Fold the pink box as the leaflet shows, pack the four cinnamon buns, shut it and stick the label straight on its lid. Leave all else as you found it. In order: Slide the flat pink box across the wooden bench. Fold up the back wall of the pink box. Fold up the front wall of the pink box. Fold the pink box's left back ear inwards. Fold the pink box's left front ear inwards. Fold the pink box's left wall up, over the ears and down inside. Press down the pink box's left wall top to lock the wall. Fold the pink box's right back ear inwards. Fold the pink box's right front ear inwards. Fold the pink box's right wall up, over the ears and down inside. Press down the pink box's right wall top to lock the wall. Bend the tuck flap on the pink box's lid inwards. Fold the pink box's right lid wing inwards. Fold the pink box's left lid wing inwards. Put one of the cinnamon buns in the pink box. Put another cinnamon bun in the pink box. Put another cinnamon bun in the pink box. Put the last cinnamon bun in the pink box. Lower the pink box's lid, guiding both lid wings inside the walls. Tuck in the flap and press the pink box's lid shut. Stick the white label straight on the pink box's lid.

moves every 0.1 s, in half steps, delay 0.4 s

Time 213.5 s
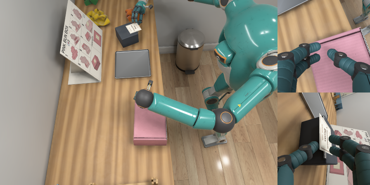C557 R482759546469524408470406486017t500483645i512517646m488517647e573738581 L494743395500586551591521464011t500515645i512486647m488486647e565707346

Rt500505500i500495500m500495500
Rt500505500i500495500m500495500
Rt500501500i500499500m500499500
Rt500504497i500497498m500496498
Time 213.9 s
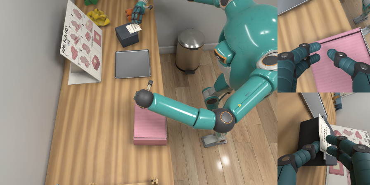C557 R482759546469523408470406486005t500489645i512511646m488511647e573738581 L494744395500586551591521464011t500515645i512486647m488486647e565707346

Rt500509495i500493496m500492496
Rt500512493i500491495m500490495
Rt500511494
R500500500501500502500t500511494i500491496
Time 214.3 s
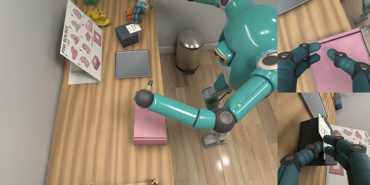C557 R482759546469523408470406486000t500492646i512507647m488508647e573738581 L494744396500586551591521464011t500515645i512486647m488486647e565707346

R500498500508500505500t500511495m500490496
R502496499517500508500
R502492499530500514500
R502488496538500518500
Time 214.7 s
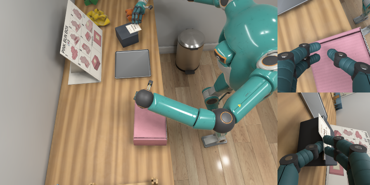C557 R482759546469523408470406486000t500494644i512506646m488507646e573738581 L494744395500586551591521464011t500515645i512486647m488486647e565707346

R502488496541500519500
R502488496537498517500
R501490497533498514500
R501488497528500513500
